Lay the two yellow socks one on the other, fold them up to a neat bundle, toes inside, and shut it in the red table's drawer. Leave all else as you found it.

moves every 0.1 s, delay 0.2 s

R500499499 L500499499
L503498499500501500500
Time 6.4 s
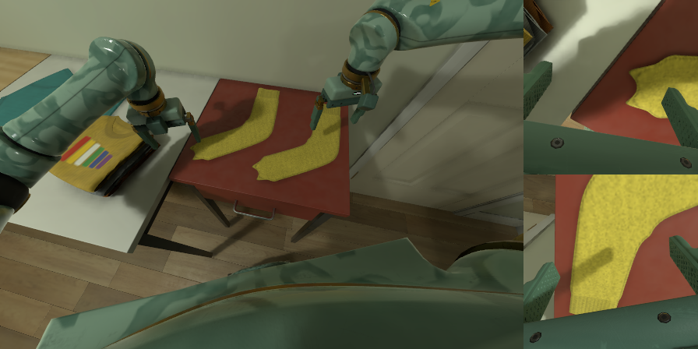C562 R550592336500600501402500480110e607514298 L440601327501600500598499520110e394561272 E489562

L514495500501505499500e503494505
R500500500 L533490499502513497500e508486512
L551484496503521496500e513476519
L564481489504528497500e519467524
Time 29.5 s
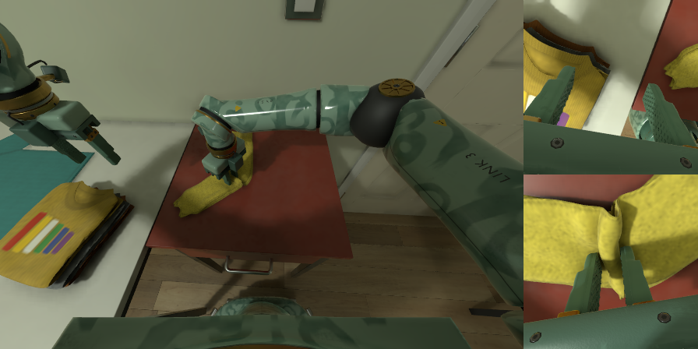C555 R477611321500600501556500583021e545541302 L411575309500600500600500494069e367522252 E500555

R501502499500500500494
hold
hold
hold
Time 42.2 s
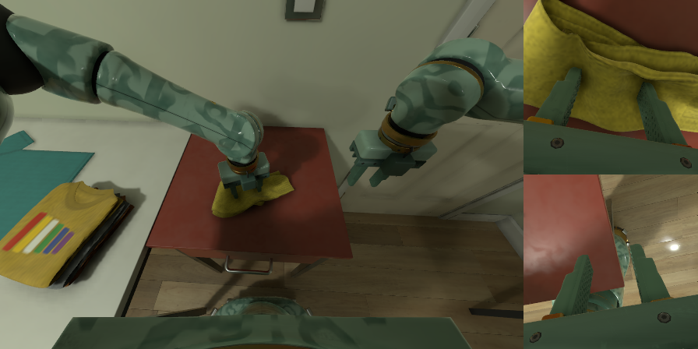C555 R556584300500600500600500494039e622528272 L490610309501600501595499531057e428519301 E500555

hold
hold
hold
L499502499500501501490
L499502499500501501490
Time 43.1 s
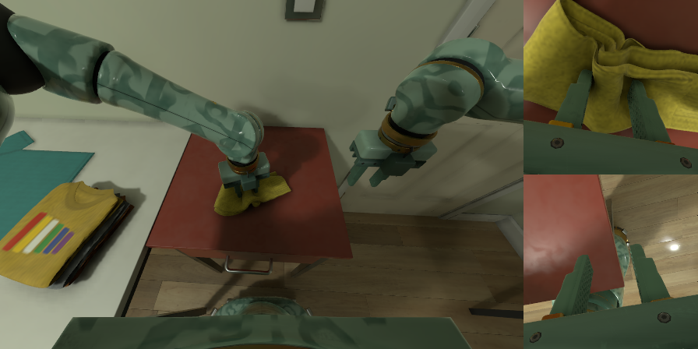C555 R556584300500600500600500494039e622528272 L490610309500600501595499531036e428519301 E500555

L499502499499500501490
L499502499499500501490
L499503500500500501496
hold
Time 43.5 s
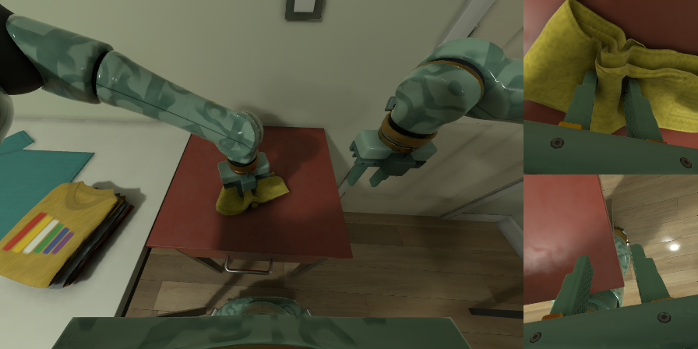C555 R556584300500600500600500494039e622528272 L490610309500600500595500531027e428519301 E500555

hold
hold
L499503499500501500490
L499503499500501500490
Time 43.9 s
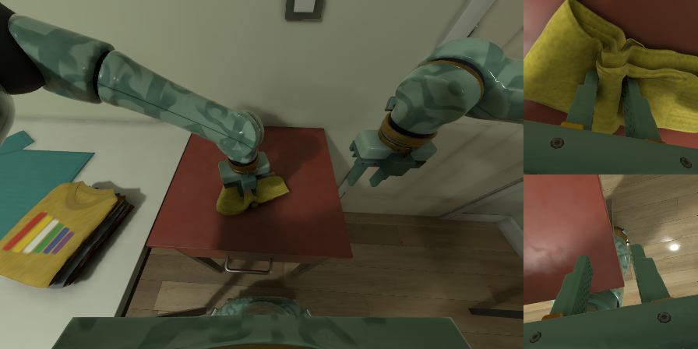C555 R556584300500600500600500494039e622528272 L490610309500600500595500531025e428519301 E500555

L499503499500500500493
hold
hold
hold
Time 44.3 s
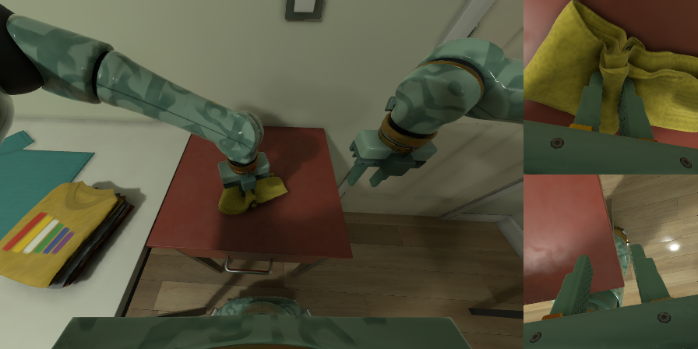C555 R556584300500600500600500494039e622528272 L490610309501600501595499531017e428519301 E500555

L499503499499500501492
L499503499499500501492
L499503500500501500493
L499503500500501500493
L499503499500500501494
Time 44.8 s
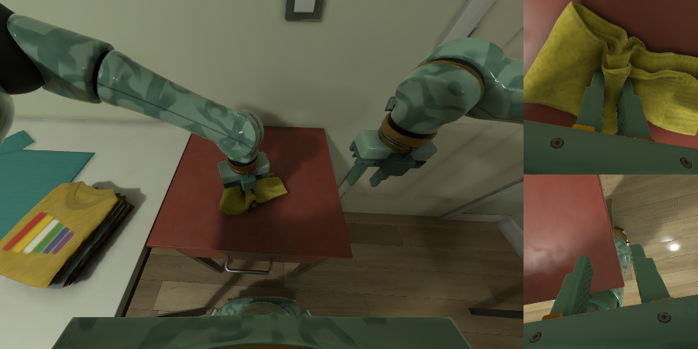C555 R556584300500600500600500494039e622528272 L490610309500600500595500531014e428519301 E500555

L499503500500500501494
L499503500500500500494
hold
hold
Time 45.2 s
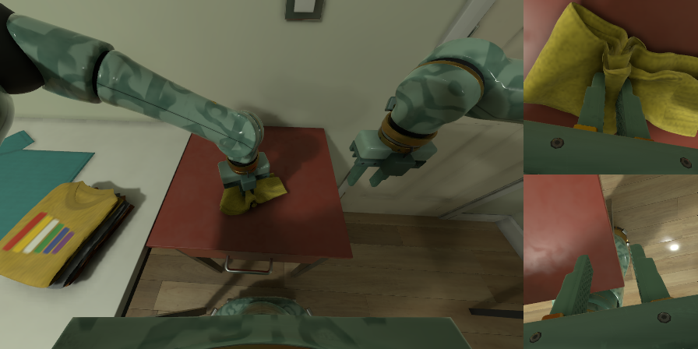C555 R556584300500600500600500494039e622528272 L490610309500600500595500531012e428519301 E500555

hold
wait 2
L499499500
L499495500
L500487500
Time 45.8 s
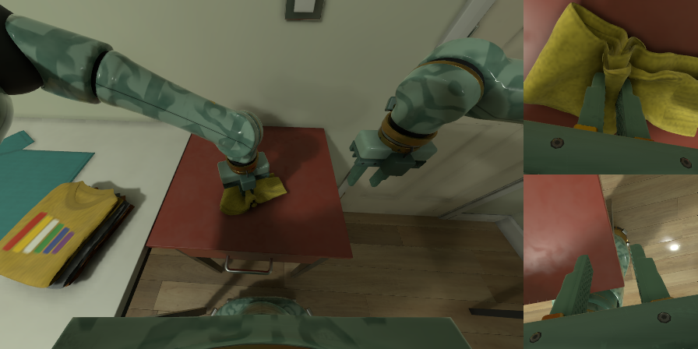C555 R556584300500600500600500494039e622528272 L490610309501600500595499531012e428519301 E500555

L500480499
L500474498500501500500
L500472496500503499500
L500474494500505497500
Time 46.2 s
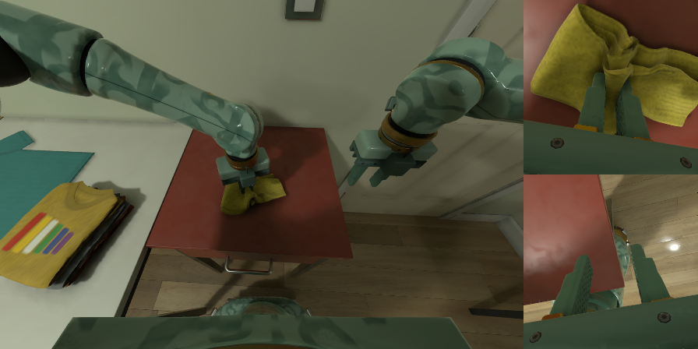C555 R556584300500600500600500494039e622528272 L490605309500600500595500531012e427515300 E500555

L500477491500507495500
L500480488501510493500
L500482485501512491500
L500484483501513490500
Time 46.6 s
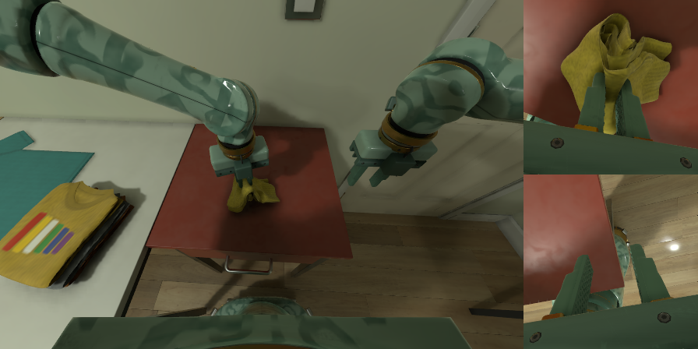C555 R556584300500600500600500494039e622528272 L490594306504600501597495524012e422510297 E500555

L500485483501513491500
L500486485501512492500
L501488488500510493500
L500491491500508495500
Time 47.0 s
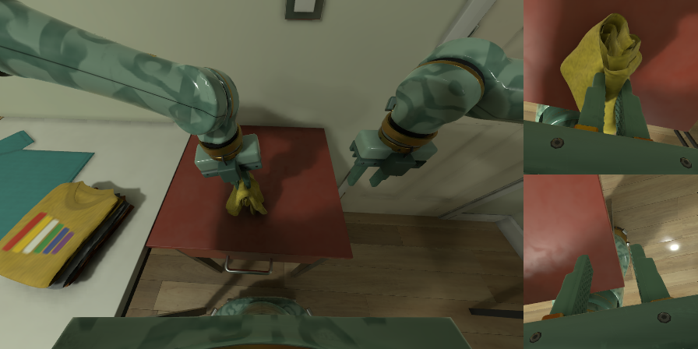C555 R556584300500600500600500494039e622528272 L490587300518598501598482506011e412510294 E500555

L500494494500505497500
L500497496500503498500
hold
hold
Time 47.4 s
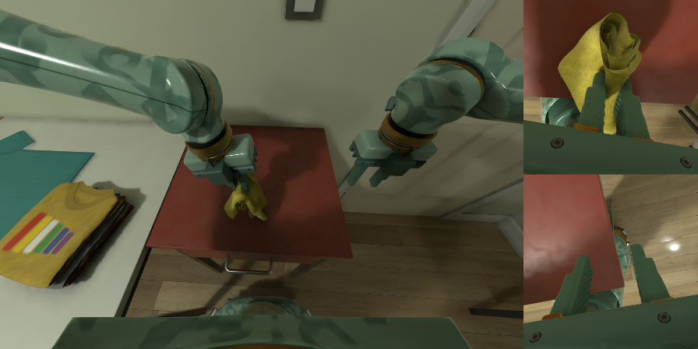C555 R556584300500600500600500494039e622528272 L490583296525597499597475495011e407511292 E500555

hold
hold
hold
hold
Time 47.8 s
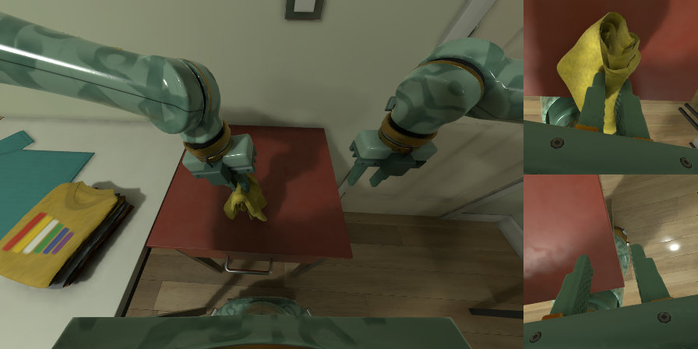C555 R556584300500600500600500494039e622528272 L490583296526597498596474494011e406511292 E500555

hold
hold
L500501500500500498500
L499503500500500496500
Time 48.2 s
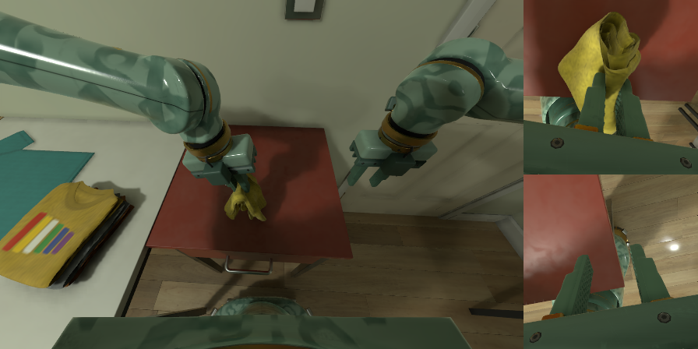C555 R556584300500600500600500494039e622528272 L490583296526597498596474494011e406511292 E500555

L495506499500500493500
L491510499500500490500
L486513500499500488500
L481516500499500488500
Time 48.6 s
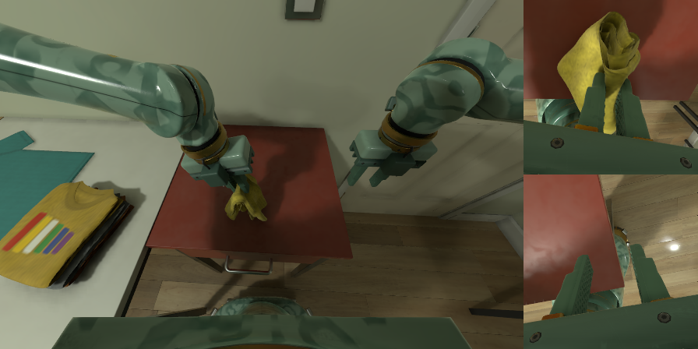C555 R556584300500600500600500494039e622528272 L489585296531595498595469494011e402514291 E500555

L478518500499500490500
L477518500500500492500
L477519501500500494500
L477520501500500496500
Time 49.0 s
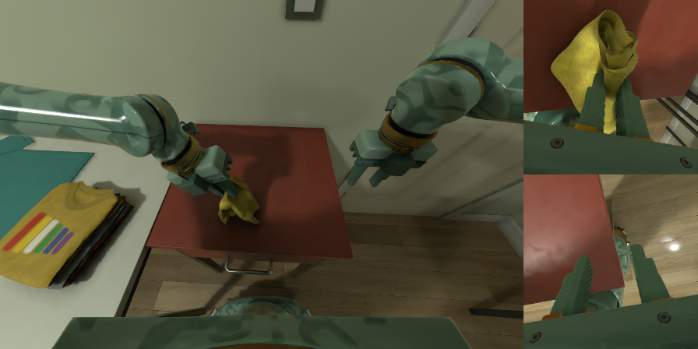C555 R556584300500600500600500494039e622528272 L482591296546589497589454495011e387527283 E500555

L477520501500500497500
L479518500
L482516500
L486513500
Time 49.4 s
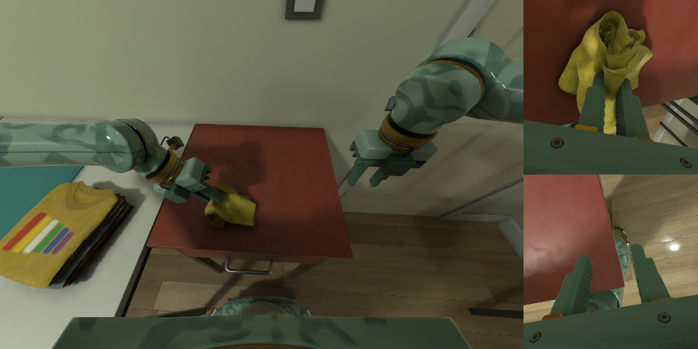C555 R556584300500600500600500494039e622528272 L472600297552585497585448495011e377536274 E500555

L490509500
L494506500500500500510
L497503500500500499509
hold
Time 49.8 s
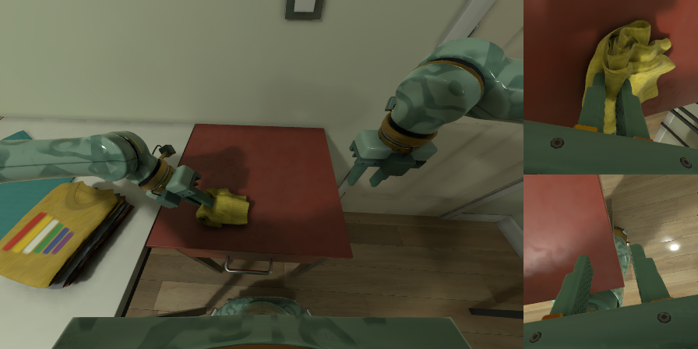C555 R556584300500600500600500494039e622528272 L466605297552585497585447495011e374539269 E500555

L500499499500500500497
hold
hold
L500500500500501500522
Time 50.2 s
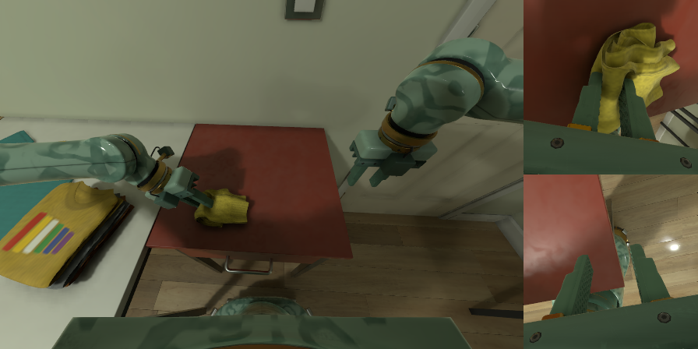C555 R556584300500600500600500494039e622528272 L465606297553585497585447495018e373539268 E500555

hold
hold
hold
hold
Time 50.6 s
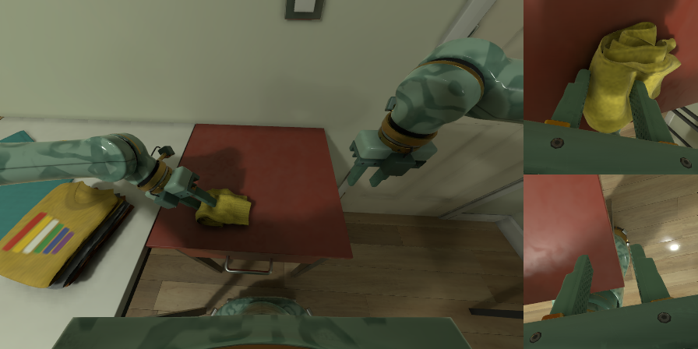C555 R556584300500600500600500494039e622528272 L465606297553585497585447494040e373539268 E500555

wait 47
L498498499
L495496499
L490491500
L486487501500500501500
L483481501500500502500
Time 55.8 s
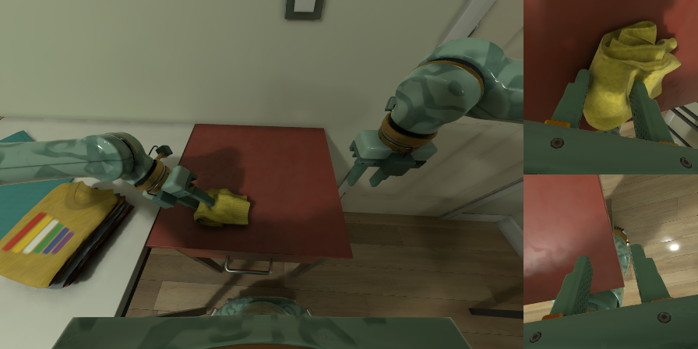C555 R556584300500600500600500494039e622528272 L464605297553585497585447495040e373539267 E500555

L483475500500500504500
L485468501500500506500
L486465503500500508500
L485466506500500510500
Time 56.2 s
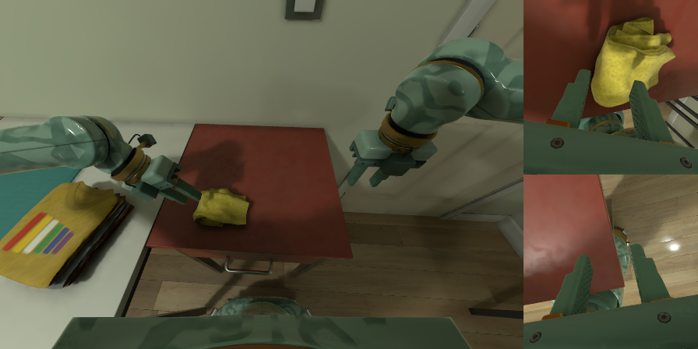C555 R556584300500600500600500494039e622528272 L457596298550587497587450495040e370536261 E500555

L484469509501500511500e505477504
L484476511501500512500e506480507
L485483512501500511500e507483508
L488490510500500509500e505489507
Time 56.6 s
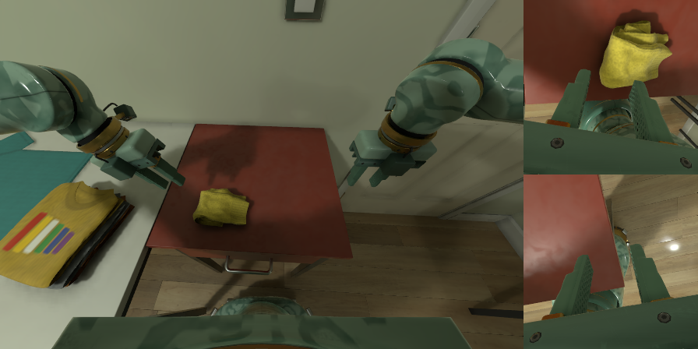C555 R556584301500600500600500494039e622528272 L450583301537593498593463494040e370528261 E500555

L492493508500500506500
L496497503
L499498501
hold
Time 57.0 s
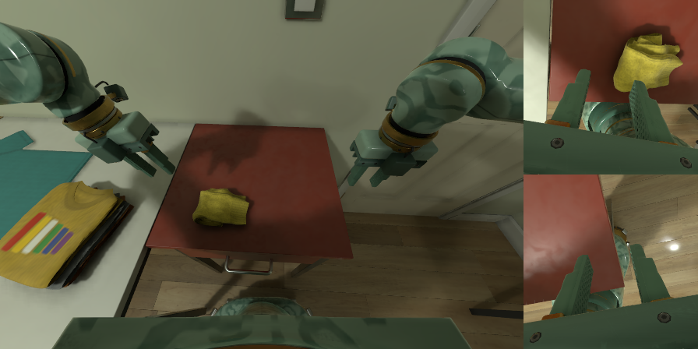C555 R556583300500600500600500494039e622528272 L446578304526597499596474494040e372523263 E500555

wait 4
L501500499
hold
hold
hold
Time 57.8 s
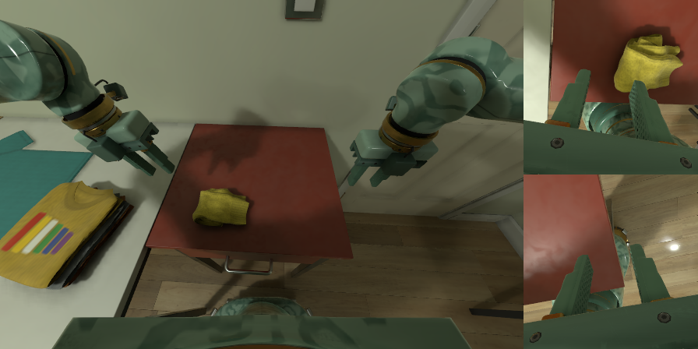C555 R556583300500600500600500494039e622528272 L446578305526597499596474494040e372522263 E500555

B498501500
B491504499
B480509497
B470515496
B461519495
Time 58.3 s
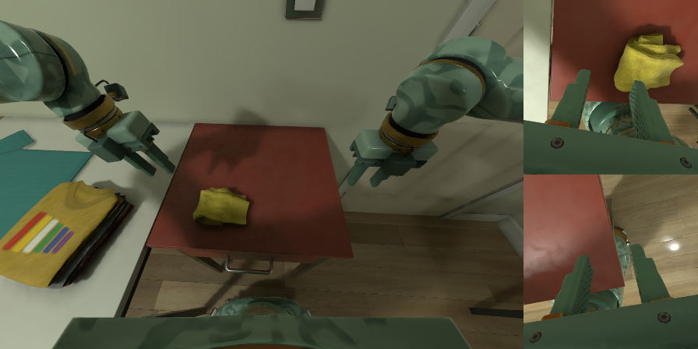C555 R556584300500600500600500494039e622528271 L446578304526597498596474494040e372522263 E500555

B454522494
B448525493
B445527493
B443527493
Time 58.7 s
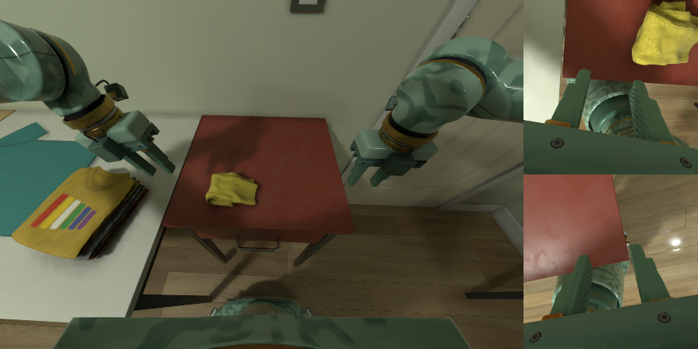C555 R556583300500600500600500494039e622528271 L446578304526597498596474494040e372522263 E500555

L499500500 B444527493
B446526493
B451523493
B458520495
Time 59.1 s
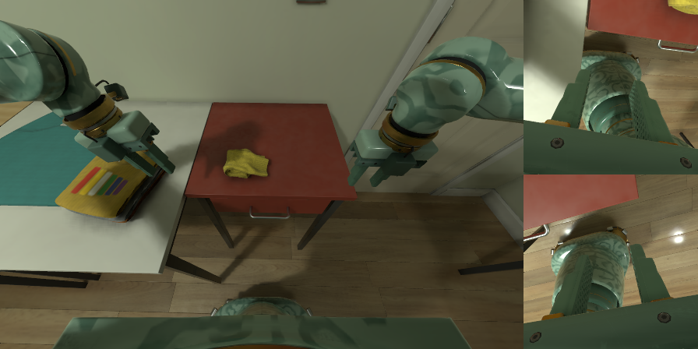C555 R556583300500600500600500494039e622528272 L446578305526597499596474494040e372522264 E500555

B467516496
B476512497
B486506498
hold
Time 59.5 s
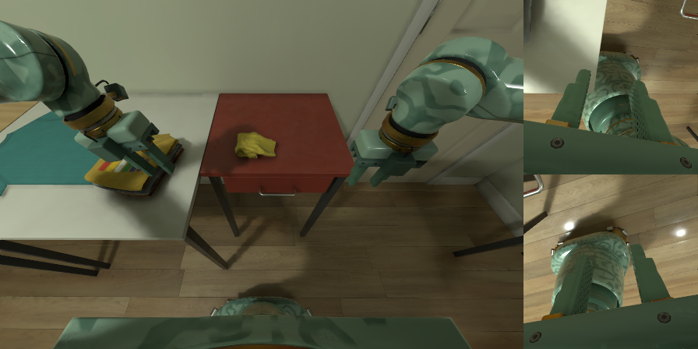C555 R556583300500600500600500494039e622528272 L446578305526596499596474494040e372523264 E500555

hold
hold
hold
hold
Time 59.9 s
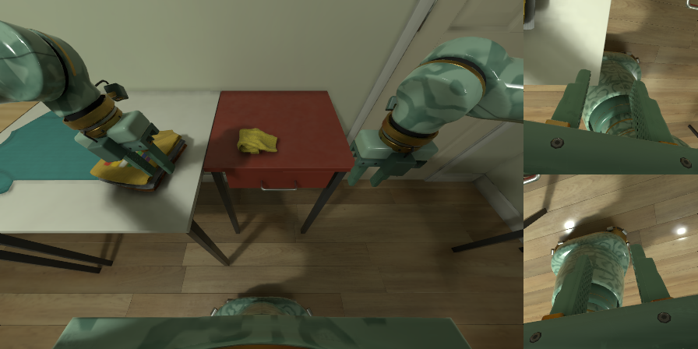C555 R556583300500600500600500494039e622528272 L446578305526597499596474494040e372522263 E500555

hold
hold
R497503500501502502500
R494507501501504505500
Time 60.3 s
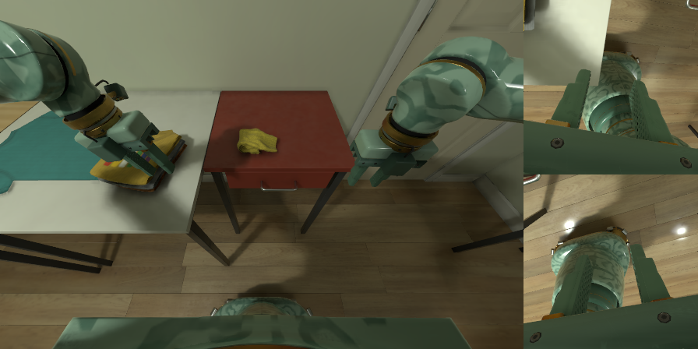C555 R556583300500600500600500494039e622528272 L446578305526597499596474494040e372522263 E500555

R490513502502507510500
R486518504504510514500
R482523505505512518500
R480526506506514520500
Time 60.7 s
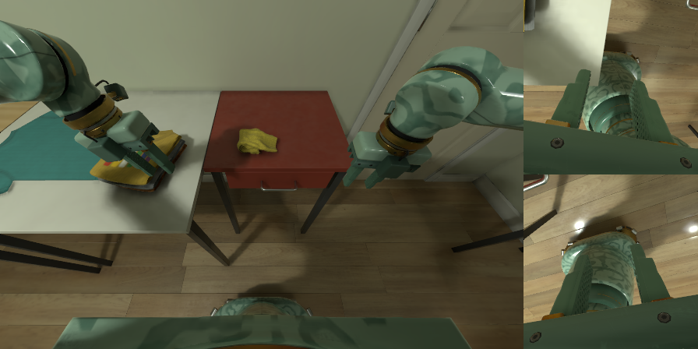C555 R553586301493600502599507489039e623532271 L446578305526597499596474494040e372522263 E500555

R479527507506515522500
R478526507506516522500
R478526507506516522500
R479525507506516522500
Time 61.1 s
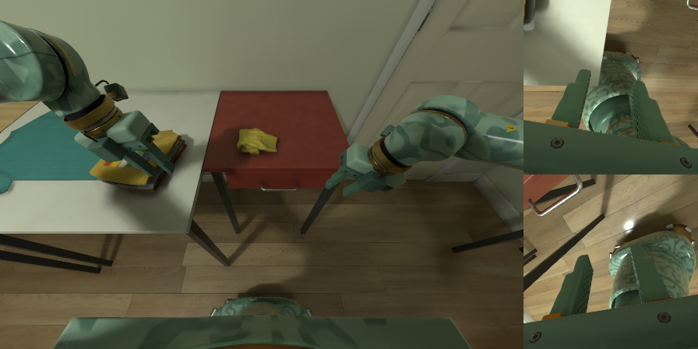C555 R545597304467594513589535472039e628542264 L446578305526597499596474494040e372522263 E500555

R480525507506515522500
R481525508506515522500
R481525508506516522500
R481524506506515521500
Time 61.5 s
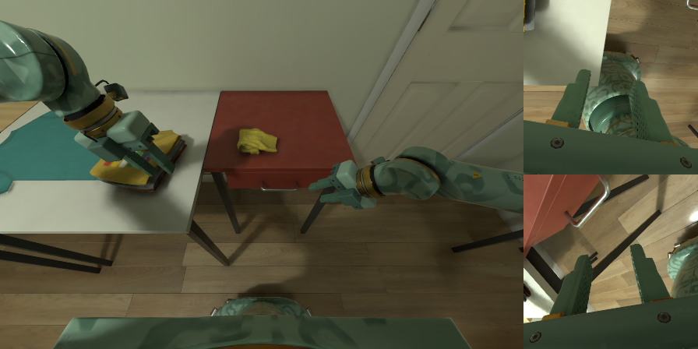C555 R536608307445578530566563458039e630553257 L446578305526597499596474494040e372522263 E500555

R484519504505512518500
R486514503504509514500e489542476
R489512503504508512500e485548467
R491513504504509511500e480550461
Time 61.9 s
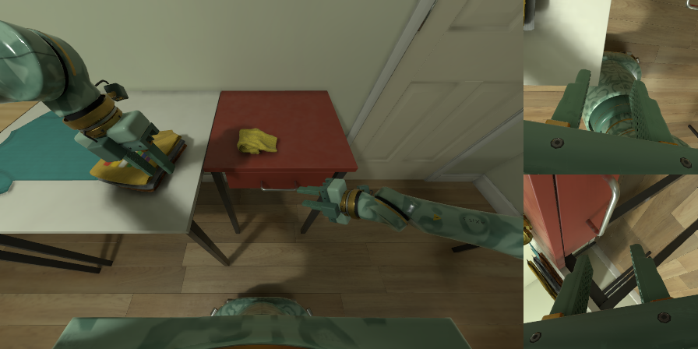C555 R529618310433557547536581453039e627567251 L446578305526597499596474494040e372522263 E500555

R491515505504510513500e473550457
R490515506504511514500e468546458
R493513504503509511500e472534468
R495509503502506507500e480521479
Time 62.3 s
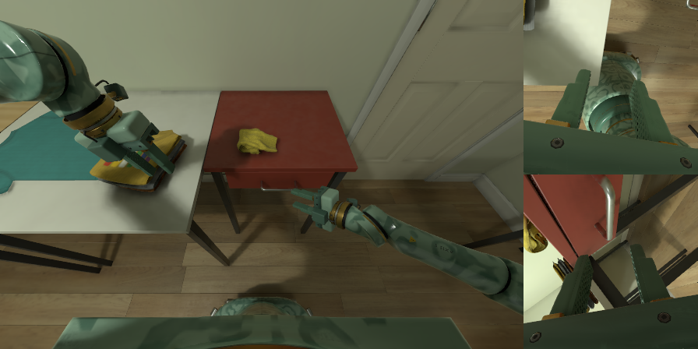C555 R524623312430542558515588454039e619587237 L446578305526597499596474494040e372522263 E500555

hold
hold
hold
hold
